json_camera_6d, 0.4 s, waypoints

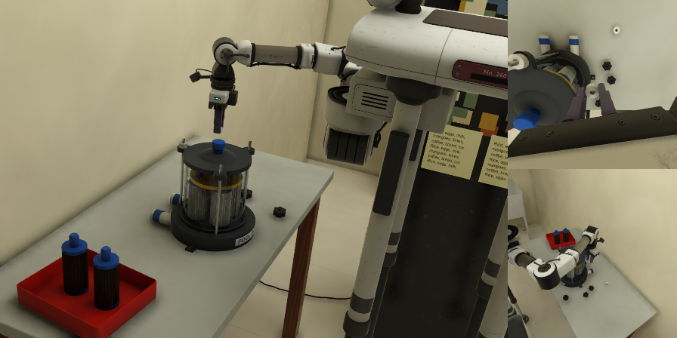R -102 -121 1667, -11 88 45, 15 -44 89, 23. Base. Camera 880, 9 -90 -43
{"arm": {"position": [-0.102, -0.121, 1.667], "rotation": [-0.982, -0.166, 0.090, 0.154, -0.436, 0.887], "gripper": 0.023}, "base": [0.000, 0.000, 0.000]}

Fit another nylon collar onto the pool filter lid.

{"arm": {"position": [-0.017, -0.112, 1.598], "rotation": [-0.990, -0.134, 0.045, 0.100, -0.435, 0.895], "gripper": 0.000}, "base": [0.000, 0.000, 0.000]}
